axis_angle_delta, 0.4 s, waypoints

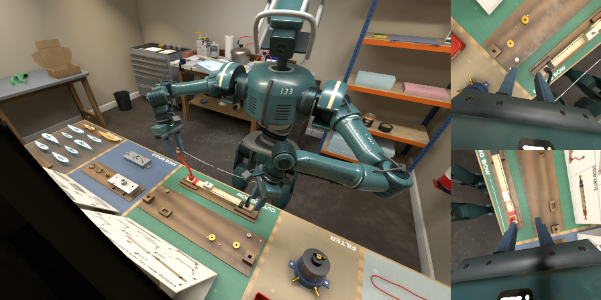R 411 -245 241, 7 31 -95, 100 -3 7, 37. L 432 110 188, 12 -22 -97, -81 -59 4, 37. Base. Camera 857 238 740, -68 -40 -62, -52 86 1

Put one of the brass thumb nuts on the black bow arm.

right position: 8.0 7.7 -8.6; rotation: -0.43 -0.07 0.90 28.6
left position: 7.8 -1.5 -12.3; rotation: 0.58 0.41 0.70 18.1
base: 0.0 0.0 0.0
